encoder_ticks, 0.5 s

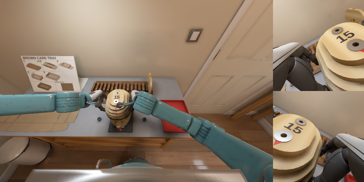R joints 43 12 -63 117 8 -96 78, 421 31 174, 5 27 -96, 100 -7 3, 38, tips 5 11 123, 13 84 125, 7 44 73. L joints 86 61 -107 133 29 -60 101, 421 180 174, 3 -27 -96, -100 -7 -1, 38, tips 10 -10 124, 15 -83 125, 6 -43 74. Torso joints 369. Base. Head 0 49. Camera 127 1 622, 66 0 -75, 0 -100 0
2532,2182,1335,3382,2137,951,2935,38,5,11,123,13,84,125,7,44,73,3027,2743,836,3566,2384,1365,3196,38,10,-10,124,15,-83,125,6,-43,74,369,0,0,2048,2048,2602

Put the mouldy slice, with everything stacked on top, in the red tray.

2658,2159,1351,3429,2253,846,2980,38,16,10,124,15,82,126,7,44,73,3139,2751,899,3621,2553,1306,3154,38,33,-10,124,18,-82,126,6,-44,73,369,0,0,2048,2048,2602
